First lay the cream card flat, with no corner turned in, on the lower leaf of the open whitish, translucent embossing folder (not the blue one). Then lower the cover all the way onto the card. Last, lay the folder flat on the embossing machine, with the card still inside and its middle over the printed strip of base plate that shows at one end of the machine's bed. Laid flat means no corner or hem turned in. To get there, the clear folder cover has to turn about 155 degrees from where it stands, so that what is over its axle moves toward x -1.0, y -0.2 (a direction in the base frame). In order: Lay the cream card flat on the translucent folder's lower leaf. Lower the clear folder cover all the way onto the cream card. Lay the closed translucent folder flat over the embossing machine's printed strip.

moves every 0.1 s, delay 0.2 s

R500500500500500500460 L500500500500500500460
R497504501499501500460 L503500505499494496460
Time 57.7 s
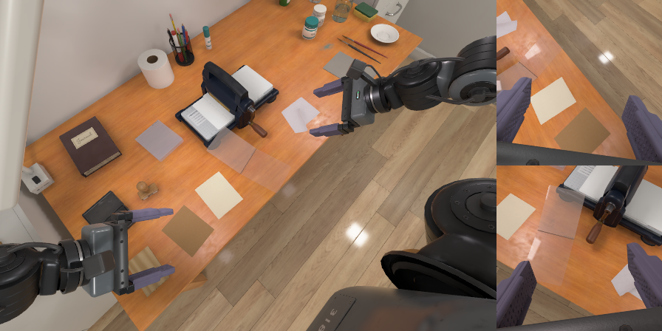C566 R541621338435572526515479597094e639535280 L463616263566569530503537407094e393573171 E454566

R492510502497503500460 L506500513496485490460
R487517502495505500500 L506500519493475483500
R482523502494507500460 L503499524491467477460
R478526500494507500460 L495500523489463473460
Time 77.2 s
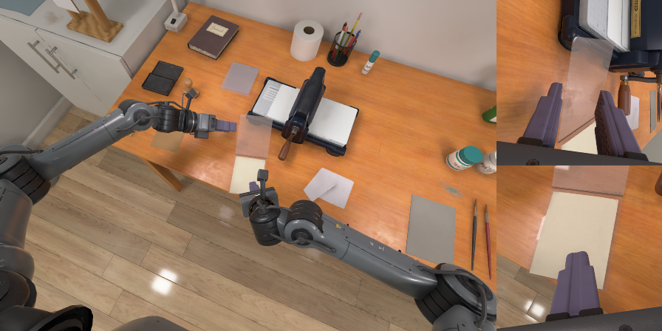C569 R502677301487577563598499521000e589621232 L488675351583553515554426461035e385614285 E522569

hold
R499500499500499501500 L499501499
hold
hold
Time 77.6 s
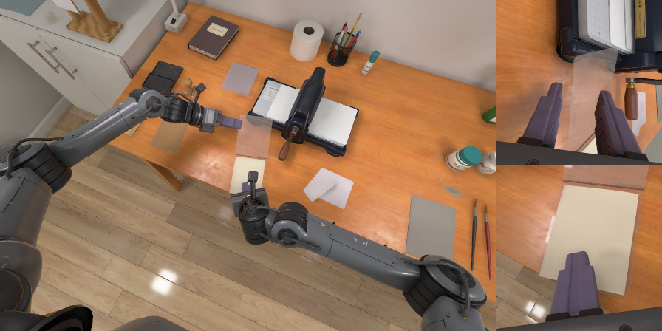C569 R498681301487577563598500521000e586621235 L491678355584554509552427455035e392614290 E522569

hold
R500501500 L500500500
R500507500 L505502500
R500514500 L510504501
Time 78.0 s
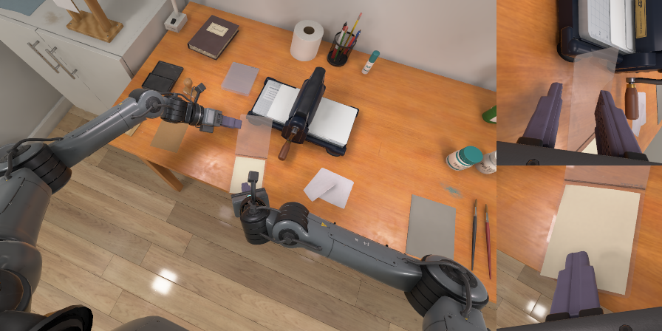C569 R497681301486577563598500521000e586620235 L491678355584554509552427456035e392614290 E522569

R500515500 L512504502
R500511500 L511504502
R500506500 L510505501
L510504500501501501500
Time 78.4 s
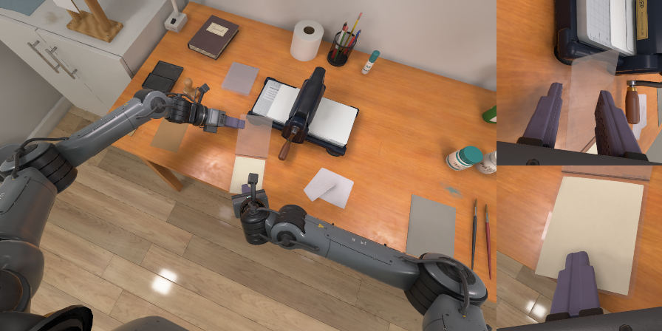C569 R497686301486577563598500521000e586620236 L495679355584554509552427456035e395615291 E522569

L505496495506504501500
L499487491511506502500
L495485486513508503500
L495485484514510502500
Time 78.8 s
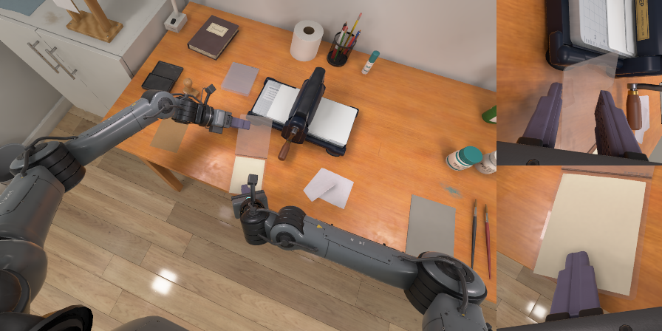C569 R497686301486576563598501521000e586620236 L499679355584554509551429451035e397616292 E522569

L496486481514510502500
L496487480514510502500
L496489480514510502500
L495492480514510503500
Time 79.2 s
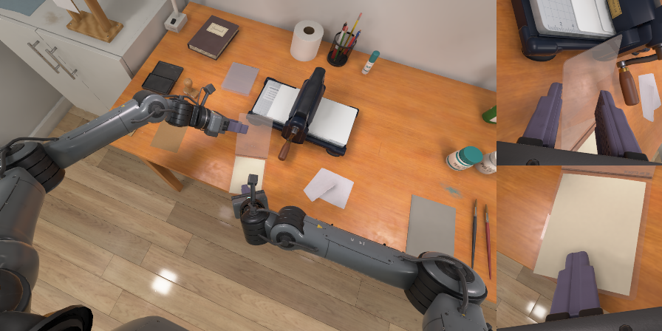C569 R497686301486576563598501521000e586620236 L497673348583556509546443431035e389612290 E522569

L495495479514510503500
L495497478514510502500
L496498478514510502500
R501502499 L495500478514509502500
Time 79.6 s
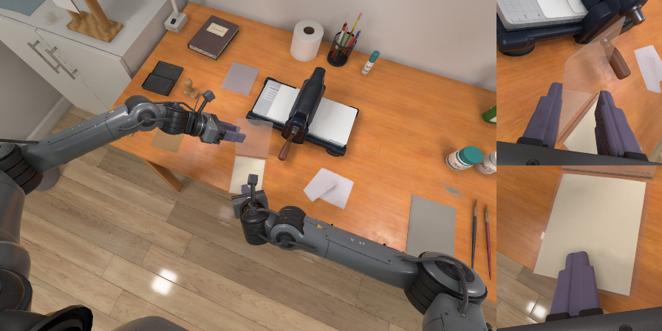C569 R497686301486576563598501521000e586620236 L494669339582557509536462415035e382608287 E522569

R500495495 L495502478515507502500
R499488490 L494504477516506502500
R498483482 L495505477516505502500
R497483475 L495507478516504503500
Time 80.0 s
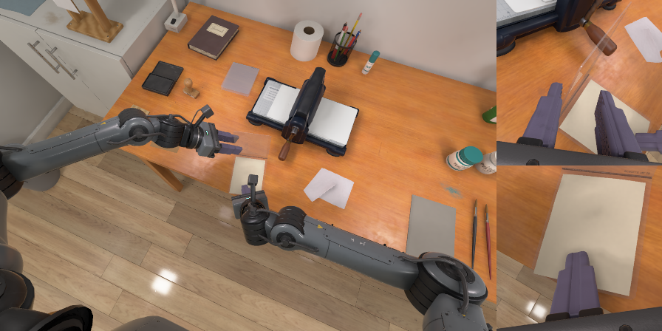C569 R497685300486576563598500521000e587620235 L492669328581557512524487404035e374604282 E522569

R496486475 L495511479516504503500
R497488480 L494514480516505503500
R498493489 L494516483516505504500
L495517485516504505500
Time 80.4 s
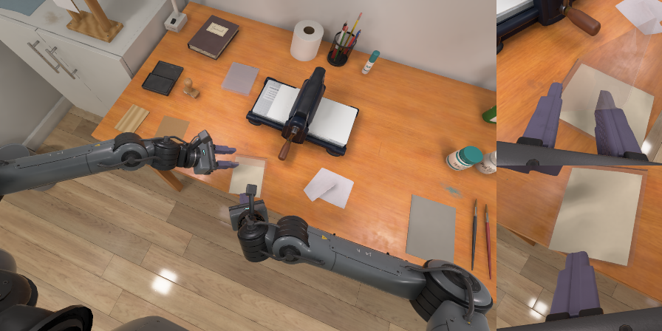C569 R496679291486576563598501521000e588621233 L490672320580557520518509402035e370603278 E522569

L497517488515504505500
L497515491512504504500
L491509494507502502500
L484502497
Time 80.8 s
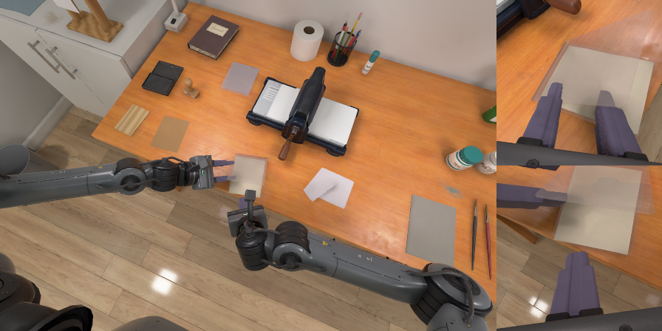C569 R495677288486577563598500521000e588622231 L488679313578557528510533406035e369605274 E522569

L479495498499498497500
L478488498497496494500
L479482497494494491500
R501500502 L480478495492492488500
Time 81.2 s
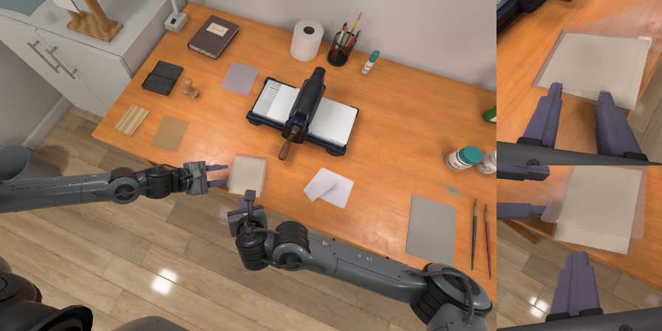C569 R495677288486577563598500521000e588622231 L482681311578555531509538408035e365602272 E522569

R502501512 L481482489492491486500
R503502525 L482488483492490485500
R505503536 L482493480492490485500
R507503542 L482495479491491486500
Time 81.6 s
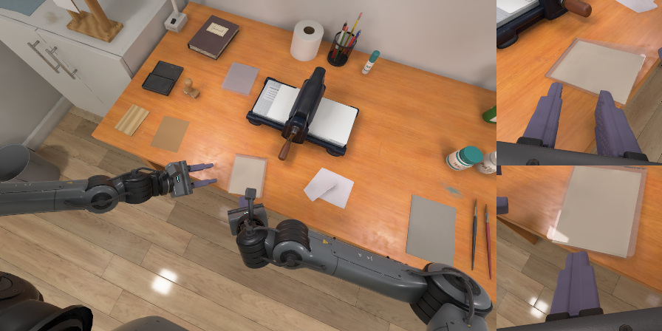C569 R496677291486576563598500521000e588622232 L472672309582545534525525407035e359592268 E522569

R507504544 L481496478491491486500
R506507540 L481496479492490486500
R504513527 L483496480493491487500
R502517514 L486497483494493489500
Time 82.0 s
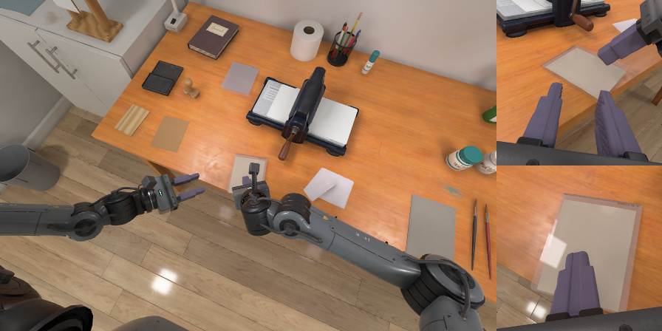C569 R498679308486577563598500521000e585621236 L464670300585532541542505409035e356590264 E522569

R501517505 L492499490496496494500
R501513501 L498500497499498498500
R501507501
R501504500 L500500500
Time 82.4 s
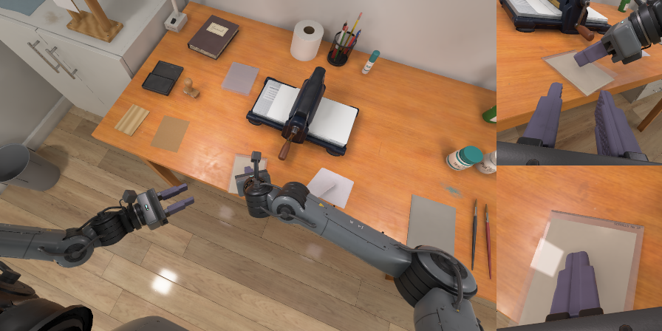C569 R499685316486577563598500521000e582619239 L458668293585523548551490414035e355590261 E522569

hold
hold
R497504491 L499501496497497495505
R494504483 L498501493494493489500
R491504475 L498502489492491487500
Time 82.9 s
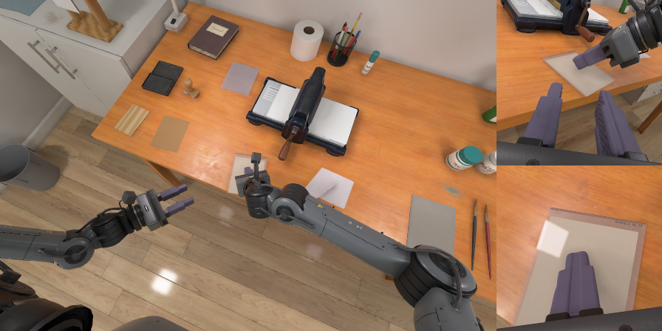C569 R499686316486576563598501521000e582620239 L458668293584522549552489415035e355592260 E522569

R491504473 L497502488491491486500
R491504476 L497502490491490486500
R493502481 L496502490492490486500
R498493488e501506493 L496502490492490486500
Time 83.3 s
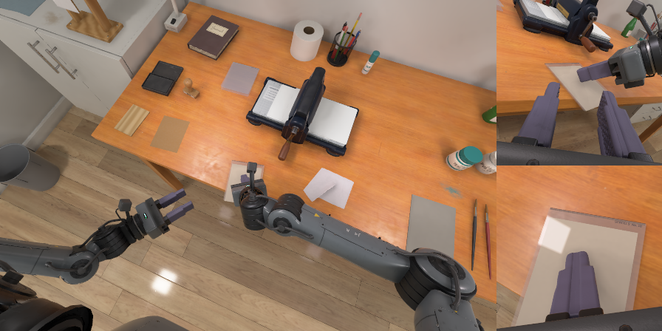C569 R496686308486576563598500521000e583621238 L457669289582513556558471424040e356599256 E522569

R504482494 L496503490492491486500
R518474496 L497502491492491486500
R532472495 L497502491492490486500
R542474492500501499500 L498503490491490486500
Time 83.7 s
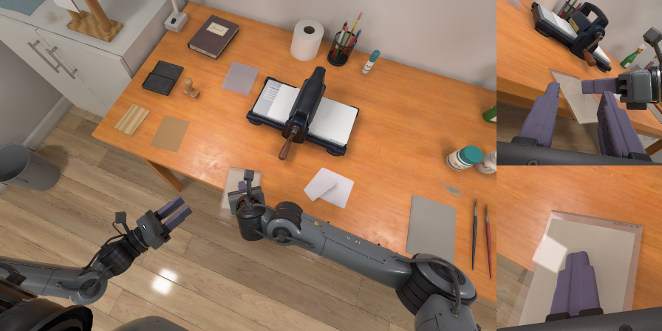C569 R495682303486576563598500521000e584622235 L455670285574505567559449437040e358607248 E522569

R546477490500503500500 L499504490491490486500
R547482489500506500500 L502505492492490487500e510518470
R549486487500508500500 L507506493492491487500e512519463
R551489485500509500500 L513508494492491486500e518521466
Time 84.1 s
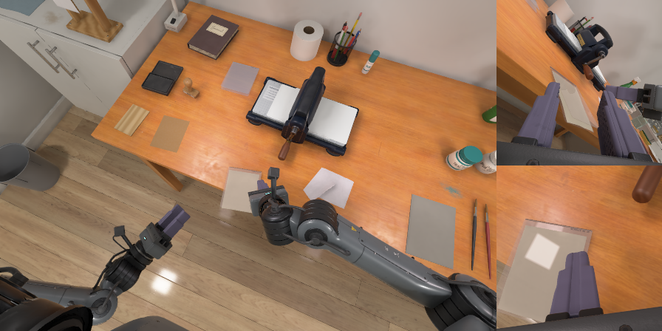C569 R512671300487576563598500519000e596620225 L454671281564499577554430454040e362615239 E522569

R551491484499510500500e525490468 L519510496491490486500e524525472
R551492485499510499500 L524511498491490486500
R550492485500510499500 L527512498492490486500e533526470
R549492485500510500500 L528512498492491486500e536523466
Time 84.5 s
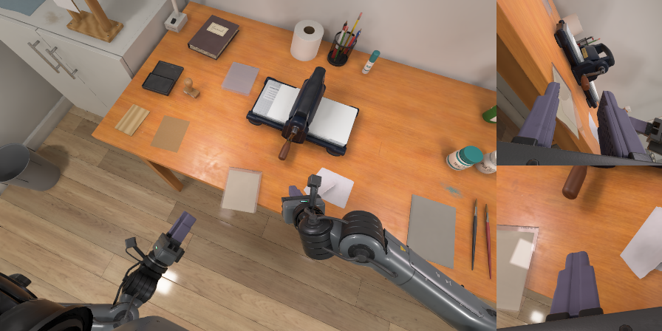C569 R534665293495577564600501506000e608616212 L459674278552498585543415471040e369625225 E522569

R547493485500509500500 L529513497491491487500e538520469
R537494489500507500500 L528513498491491487500e540519475
R526495492500506500500 L528513499492491486500e542518479
R514498497 L529513501492491487500e545516482
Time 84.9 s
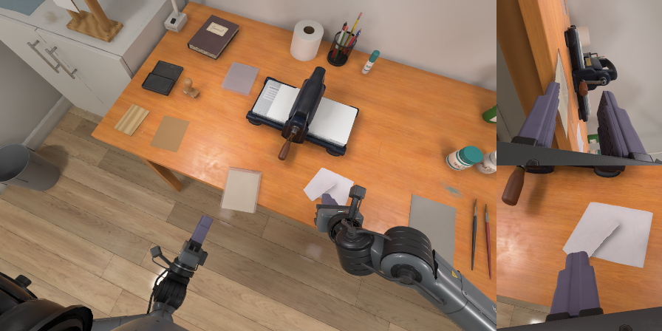C569 R555662286505577564600500492000e618608198 L471680277539500592527404488040e385635211 E522569

R504500499 L530513503492491488500e545514486
R500500500 L528512508493493490500
L523509515496496494500
L514505521498498498500
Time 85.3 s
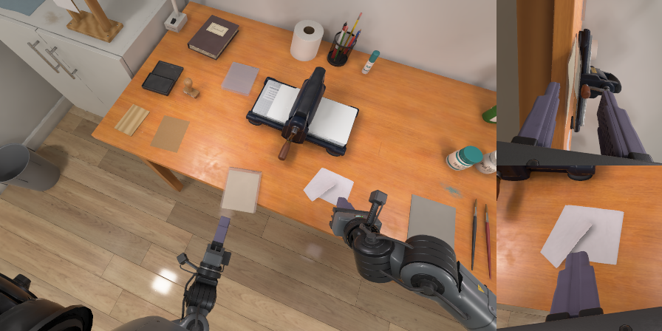C569 R563661284508577564599500486000e621604193 L484686277526505597508400503040e404642203 E522569

L508502525
L504501525
L503501522
L502501512
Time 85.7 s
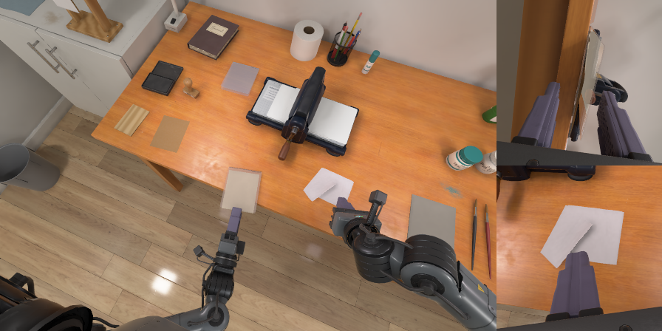C569 R563660284509577564599500486000e621604193 L492688286522507597502400507040e414646205 E522569

hold
L500500500
hold
hold
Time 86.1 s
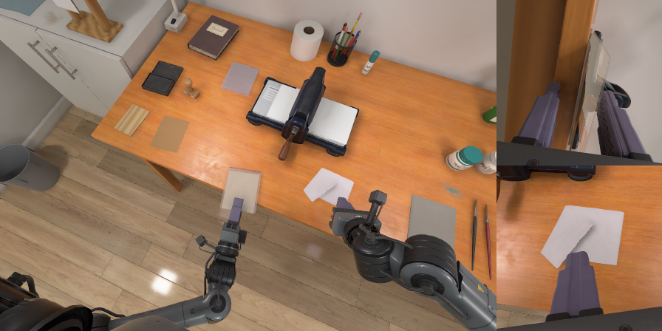C569 R563660284509577564599500486000e621604193 L493688292522507597502400507040e415647208 E522569

hold
L500500499500500500460
hold
L500500500
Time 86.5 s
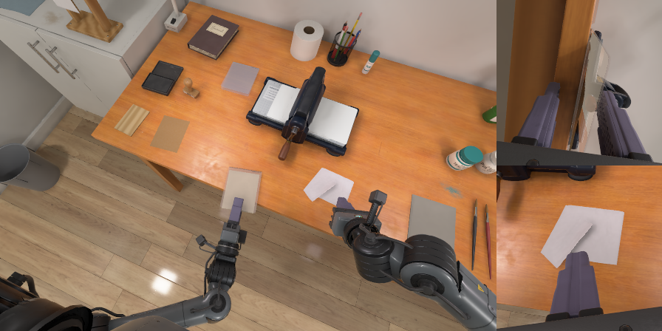C569 R563660284508577564599500487000e621604193 L493688292522507597502400507040e415647209 E522569

hold
hold
hold
hold
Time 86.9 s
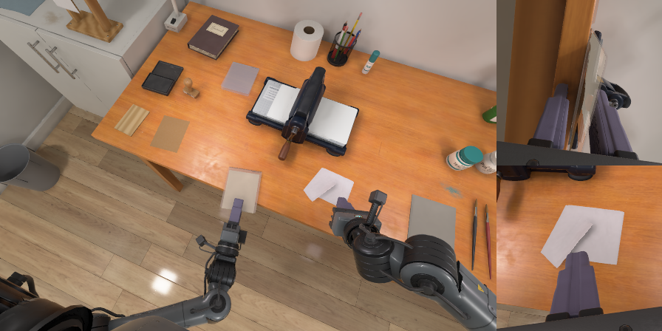C569 R563660284508577564599500487000e621604193 L493688292522507597502400507018e415647209 E522569

hold
L500494501
L501483503
L502472508500501500500
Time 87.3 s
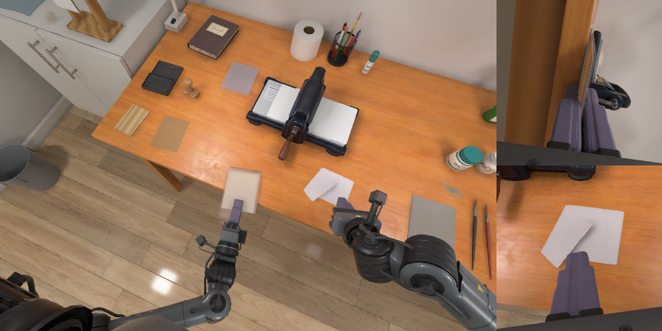C569 R563660284508577564599500487000e621604193 L493688292522507597502400507006e415647209 E522569

L502466516
L501469527501503499500
L499477538501505499500
L498484546501507500500
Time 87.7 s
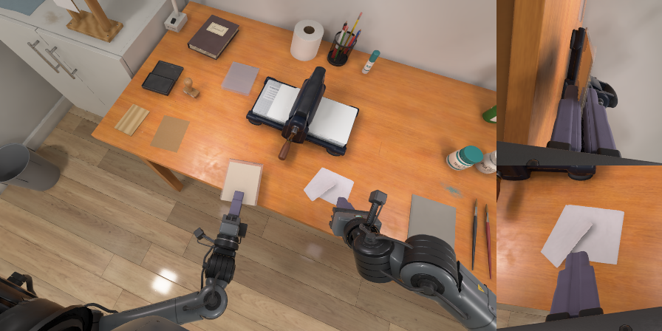C569 R563660284508577564599500487000e621604193 L494676297523507597502400507006e410647211 E522569

L497487549501507500500
L499488548500506500500
L502490548500506500500
L506493548500506500500e496498539
